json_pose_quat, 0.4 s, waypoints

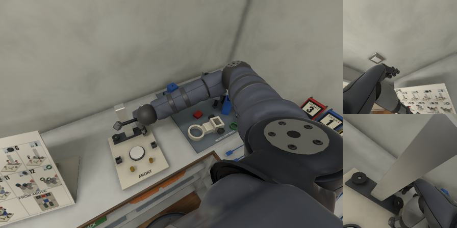R 518 -209 46, 0 1 -100, 97 -24 0, 68, tips 15 5 124, 24 88 125, 6 88 125, -10 41 66, -21 39 60. L 550 200 443, 0 0 -100, -100 0 0, 96, tips 15 12 123, 21 -106 124, 4 -106 125, -13 -107 122, -28 -104 102. Base. Head -40 50. Camera 109 -49 644, 49 -41 -77, -64 -76 0
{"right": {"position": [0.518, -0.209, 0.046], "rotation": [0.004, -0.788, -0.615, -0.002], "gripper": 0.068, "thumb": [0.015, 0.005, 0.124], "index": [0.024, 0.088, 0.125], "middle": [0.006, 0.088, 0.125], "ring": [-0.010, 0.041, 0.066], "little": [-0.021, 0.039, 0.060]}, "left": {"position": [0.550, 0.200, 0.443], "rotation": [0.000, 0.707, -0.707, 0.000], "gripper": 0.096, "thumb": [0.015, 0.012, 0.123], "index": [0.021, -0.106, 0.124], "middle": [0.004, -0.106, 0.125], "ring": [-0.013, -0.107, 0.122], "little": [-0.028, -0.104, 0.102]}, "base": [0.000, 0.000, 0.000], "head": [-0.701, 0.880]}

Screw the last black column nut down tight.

{"right": {"gripper": 0.036, "thumb": [0.015, 0.021, 0.125], "index": [0.024, 0.073, 0.125], "middle": [0.006, 0.073, 0.125]}, "head": [-0.700, 0.877]}
